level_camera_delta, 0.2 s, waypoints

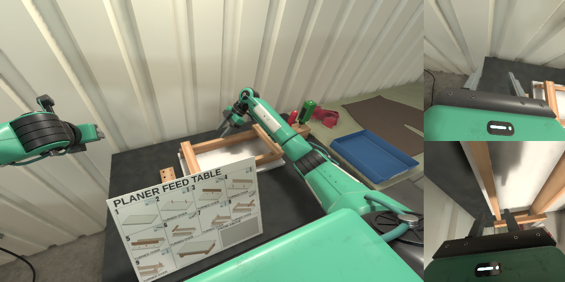R 46 541 605, -56 80 -21, 34 0 -94, 45. L -402 379 396, -24 70 67, 94 1 34, 60. Base. Head -20 45. Camera 661, 0 70 71, 100 0 0

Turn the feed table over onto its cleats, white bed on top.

R501508499500499499494 L500500500 B500500500
